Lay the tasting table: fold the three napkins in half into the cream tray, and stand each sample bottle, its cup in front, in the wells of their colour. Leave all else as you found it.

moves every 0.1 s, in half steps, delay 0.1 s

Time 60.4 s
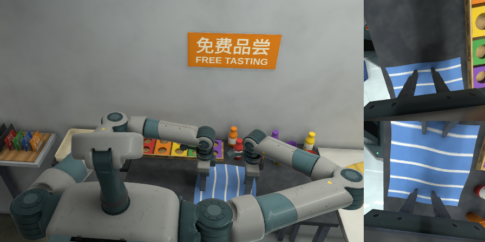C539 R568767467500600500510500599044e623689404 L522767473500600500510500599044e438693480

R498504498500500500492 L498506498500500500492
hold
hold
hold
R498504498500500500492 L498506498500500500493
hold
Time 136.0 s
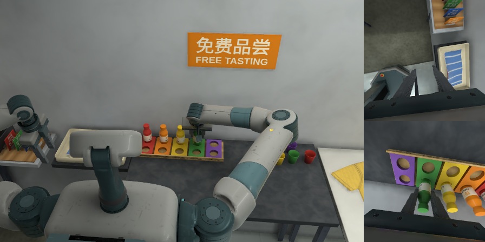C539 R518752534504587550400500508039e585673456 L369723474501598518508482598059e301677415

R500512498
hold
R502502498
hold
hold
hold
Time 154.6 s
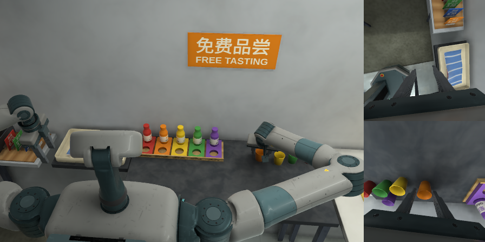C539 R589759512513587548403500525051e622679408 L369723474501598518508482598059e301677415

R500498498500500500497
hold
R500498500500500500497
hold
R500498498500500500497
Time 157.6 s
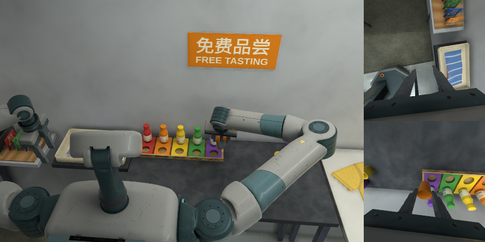C539 R539741514509587549402500518045e604667437 L369723474501598518508482598059e301677415

R376500509500494500500
R376500511500494502500e413490583
R377500513500494502500
R377502513500494500500
R379504515500494500500
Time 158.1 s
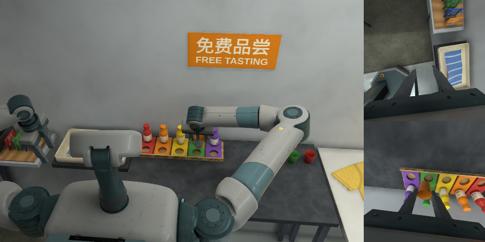C539 R515741517507587549401500514045e588665453 L369723474501598518508482598059e301677415

R377504515502494500500
R379504517502494502500
R379504517502492502500
R379506517e395502554
R383510517500494500500e395506550
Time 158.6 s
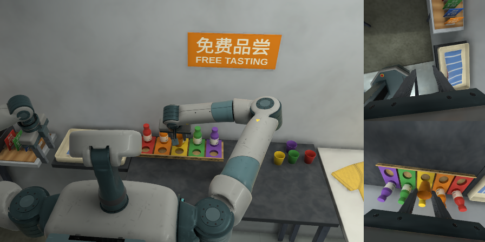C539 R494742520506587550401500511045e572666463 L369723474501598518508482598059e301677415

R401522514500494500500e408514541
R427534512
R454540509
R476540505
R490532503
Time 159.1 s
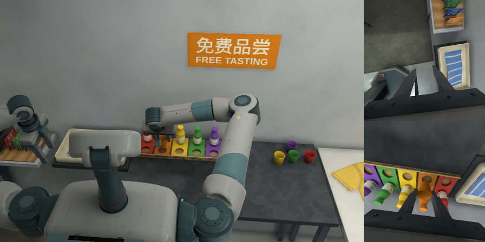C539 R478748523504587550400500508045e556668471 L369723474501598518508482598059e301677415

R498524500
R500512500
hold
hold
hold
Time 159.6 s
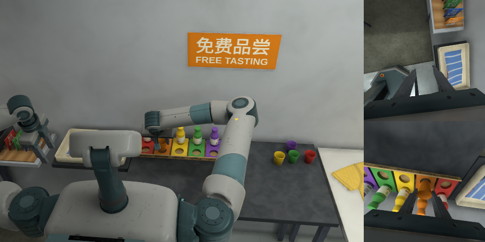C539 R477752523504587550400500508045e554671472 L369723474501598518508482598059e301677415

hold
hold
hold
R504498498
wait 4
R502500496
R500502496
R500506494
R500510496
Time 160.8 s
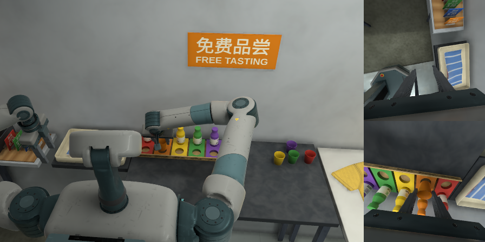C539 R477752523504587550400500508045e555672472 L369723474501598518508482598059e301677415

R502514496
R502516496
R502516498
R502516498
R502514498
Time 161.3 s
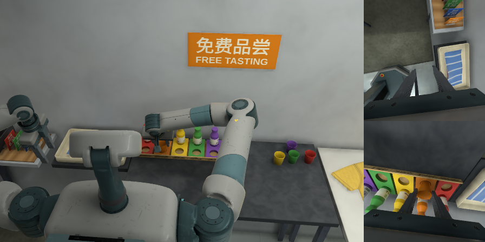C539 R477755523504587550400500508045e554674472 L369723474501598518508482598059e301677415

R502512498
R502508498
hold
hold
hold
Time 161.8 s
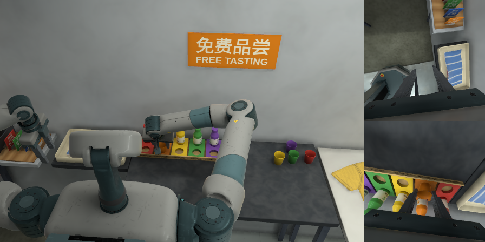C539 R477757523504587550400500508045e554675472 L369723474501598518508482598059e301677415

hold
R502498498500500500514
hold
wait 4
R500492494
R499482490
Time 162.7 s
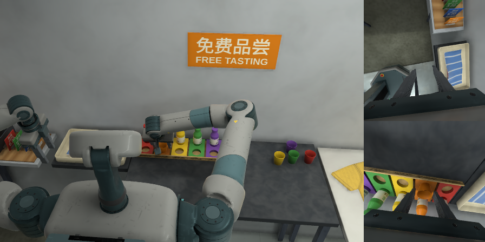C539 R477757523504587550400500508059e554675472 L369723474501598518508482598059e301677415

R499466480
R500450470
R502438462
R506432460
R518434459500502500500
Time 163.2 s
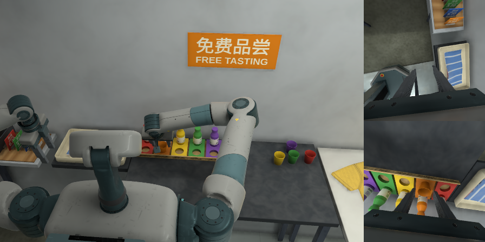C539 R477751519504586550400500508059e555671471 L369723474502598518508482598059e301677415

R538438462500504500500
R572452466500510500500
R601466472500512500500
R621482479500516500500
R629492483500516500500e597494448
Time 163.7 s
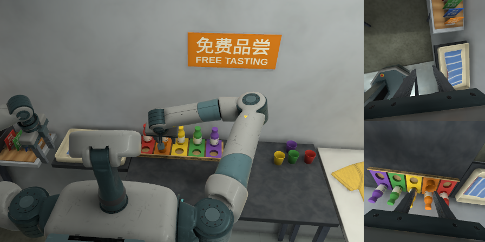C539 R487740512506586550401500512059e567664465 L369723474502598518508482598059e301677415

R633496486500516500500e599496442
R633498486500516500500
R635498486498516500500
R635498486498516500500
R635498486500516500500
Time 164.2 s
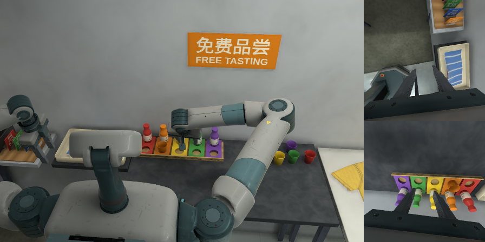C539 R509740510510586549402500521059e583664456 L369723474502598518508482598059e301677415

R635498486500516498500
R635498486500518498500e582508421
R635498486500516498500e577506418
R635498486500516500500
R635498486500516500500
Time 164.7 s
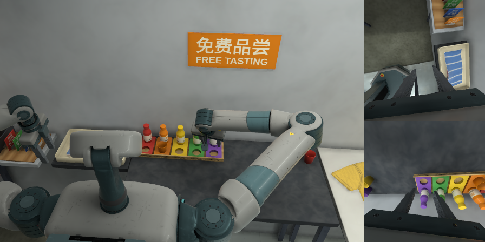C539 R535740508516587548405500532059e600665441 L369723474502598518508482598059e301677415

R635498486500516500500
R635498486500518500500
R633498486500518500500
R633498486500516498500e548512419
R633498484500516498500e544512419
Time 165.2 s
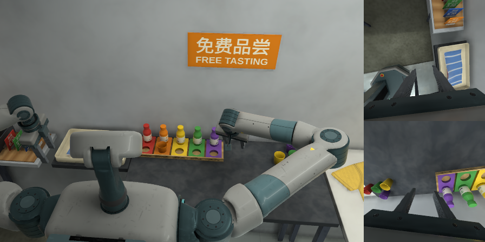C539 R560740506520587545409500541059e613669424 L369723474502598518508482598059e301677415

R633498484500516498500e540514422
R633498486500516500500e536518424
R633498486500516500500e532516426
R635498486502516500500e526518432
R633498486502516500500e522514437
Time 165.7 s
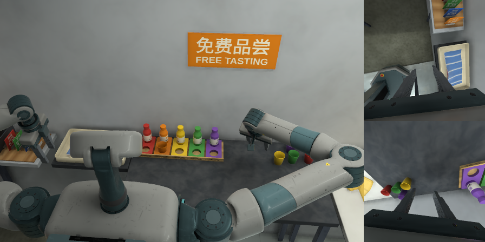C539 R586740504525587543414500550059e621672409 L369723474501598518508482598059e301677415

R633496484502516498500
R633498484500516498500
R633498484500518498500
R633498486500518500500
R632502489500518500500
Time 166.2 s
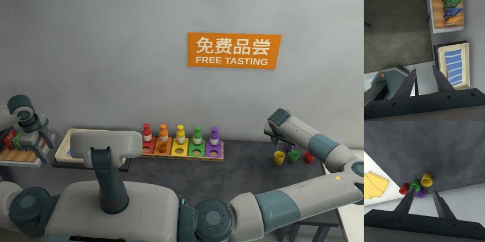C539 R611739502529587540419500559059e625674397 L369723474501598518508482598059e301677415

R628506491500516500500
R612518498500514498500
R590530505
R567542512
R547550517e495504520
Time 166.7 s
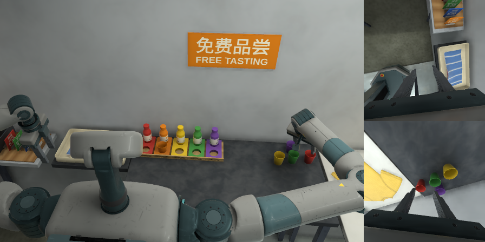C539 R634742501533587537426500567059e626677393 L370723474501598518508482598059e301677415

R535552520
R527552521
R521544517
R513532513502500500500
R508518508
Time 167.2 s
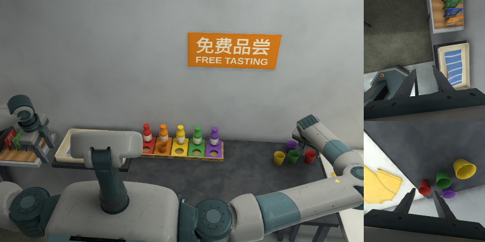C539 R642753506534587536426500568059e625678398 L370723474501598518508482598059e301677415

hold
hold
R500498498
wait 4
R496496498
hold
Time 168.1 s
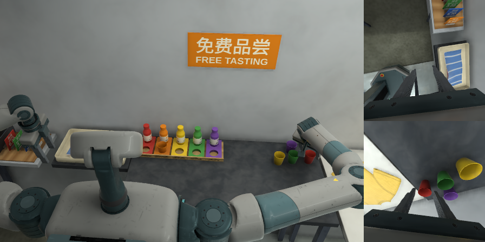C539 R643755506534587537426500568059e625679398 L370723474501598518508482598059e301677415

hold
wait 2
R500500500
R502504502
R504510504
R506514504
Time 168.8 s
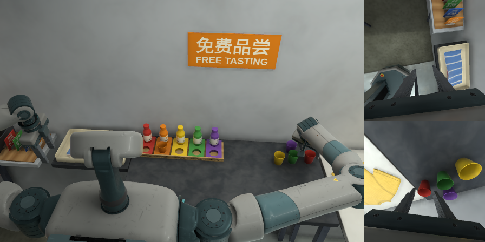C539 R643755507534586537426500568059e625679398 L370723474501598518508482598059e301677415

R506516506
R506516506
R504514506
R504512504
hold
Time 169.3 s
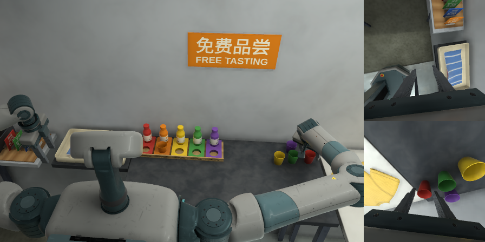C539 R644758508534587537426500568059e625680400 L370723474501598518508482598059e301677415

hold
hold
R498498498500500500497
R498498498500500500496
R498498498500500500497
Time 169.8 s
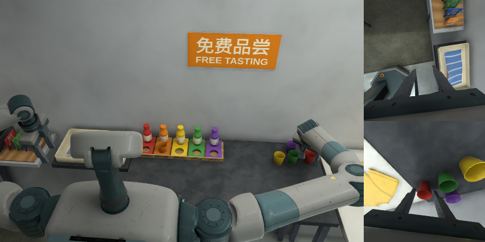C539 R644759508534587537426500568057e625680400 L370723474501598518508482598059e301677415

hold
R500496498500500500497
hold
R500496498500500500497
hold
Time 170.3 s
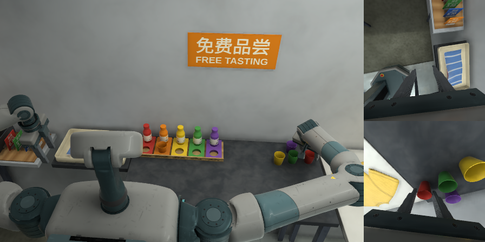C539 R644759508534587537426500568051e625680401 L370723474501598518508482598059e301677415

R500498498500500500497
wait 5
R498492498
R498484498
R498468498
R500452498
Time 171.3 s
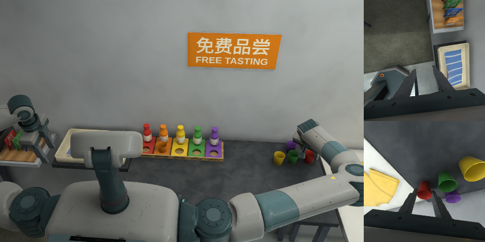C539 R644758508534587537426500568046e625680400 L370723474501598518508482598059e301677415

R500438498
R498426498
R496422498
R490420499
R468428500500498500500e498478502
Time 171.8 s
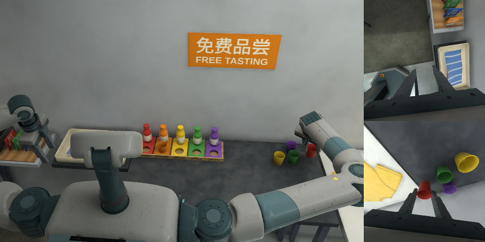C539 R644746508534587537426500567046e625677398 L370723474501598518508482598059e301677415

R442438501500494500500e496474506
R410458503500492500500
R390476502500490500500
R376488503500488500500
R372496503500488500500
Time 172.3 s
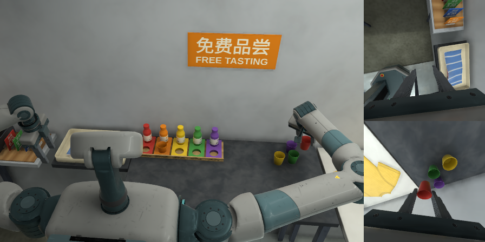C539 R631737509532587538424500564046e625673399 L370723474501598518508482598059e301678415

R368498503500486500500
R368500503500486500500
R368498503500486500500
R368498503500486500500e481480549
R370500503500488500500e479480553
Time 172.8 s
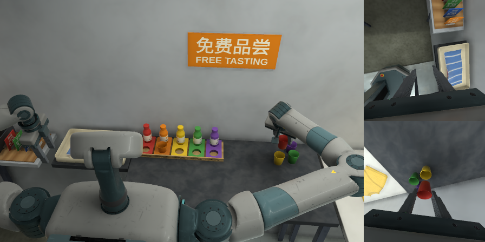C539 R608737510530586541419500558046e623672404 L370723474501598518508482598059e301678415

R368500503500486502500
R368500503498486502500
R370500503498486502500
R370498503498486500500
R368498505500486500500e458480574
